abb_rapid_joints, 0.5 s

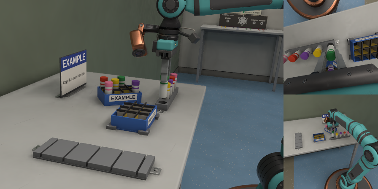R joints 1 -17 116 0 81 9, 482 -10 108, 0 0 -100, 18 98 0, 26. Camera 492 958 342, 6 -95 -29, -100 -8 6
MoveAbsJ [1.2,-16.8,115.7,-0.1,81.2,9.4], vmax, fine, tool0;
g_MoveTo 25.6;

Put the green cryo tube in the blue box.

MoveAbsJ [-6.7,-10.7,108.4,-0.1,82.6,17.3], vmax, fine, tool0;
g_MoveTo 20.7;
